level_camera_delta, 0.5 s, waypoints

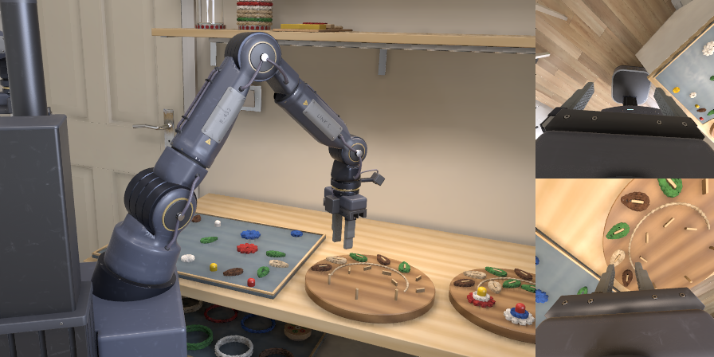R 186 495 1174, 0 100 0, 45 0 -89, 36. L -592 291 1271, 0 100 0, 97 0 23, 110. Base. Camera 582, 0 28 96, 100 -2 0

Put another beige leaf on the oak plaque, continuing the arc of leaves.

R376505515500582500500 L500500500500500500500 B500500500
